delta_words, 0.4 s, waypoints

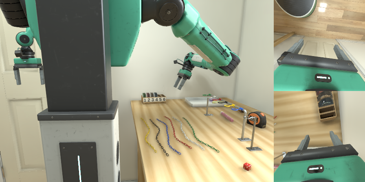R 274 216 1170, -45 89 -5, -11 0 99, 73. L -540 131 879, 0 100 0, -100 0 -1, 110. Base. Camera 333, 0 20 98, 100 1 0

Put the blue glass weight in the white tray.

R left 113 down 8 away 27 tipnear 3 ccw 1 tipleft 26 close 1 L right 0 B500500500
